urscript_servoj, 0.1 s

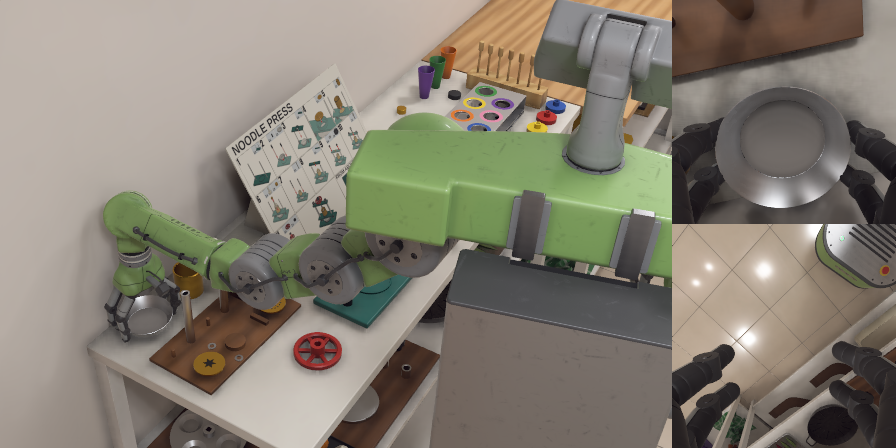R joints 1 -9 74 48 60 -148 -64, 518 -200 125, 0 0 -100, -54 84 0, 79, tips 18 -48 146, 18 48 147, -18 48 147, -18 -48 147. L joints 73 45 0 49 142 115 38, 244 745 17, 0 0 -100, -87 50 0, 90, tips 18 57 147, 18 -49 147, -18 -47 147, -18 50 146. Torso joints 712. Base. Camera -834 54 1216, 76 22 -62, 28 -96 1
servoj([0.0094, -0.1596, 1.2855, 0.8399, 1.0446, -2.5761, -1.1115]) # right
rq_move(95) # right
set_thumb([0.018, -0.048, 0.146]) # right
set_index([0.018, 0.048, 0.147]) # right
set_middle([-0.018, 0.048, 0.147]) # right
set_ring([-0.018, -0.048, 0.147]) # right
servoj([1.2813, 0.7779, 0.0075, 0.8556, 2.4767, 2.0071, 0.6715]) # left
rq_move(74) # left
set_thumb([0.018, 0.057, 0.147]) # left
set_index([0.018, -0.049, 0.147]) # left
set_middle([-0.018, -0.047, 0.147]) # left
set_ring([-0.018, 0.050, 0.146]) # left
set_torso([0.712])
set_base([0.000, 0.000, 0.0000])

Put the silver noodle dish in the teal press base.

rq_move(94) # right
servoj([1.2808, 0.7701, 0.0208, 0.8692, 2.4618, 2.0349, 0.6570]) # left
rq_move(82) # left
set_thumb([0.018, 0.056, 0.147]) # left
set_index([0.018, -0.045, 0.147]) # left
set_middle([-0.018, -0.045, 0.147]) # left
set_ring([-0.018, 0.046, 0.147]) # left
set_base([0.000, 0.000, 0.0001])
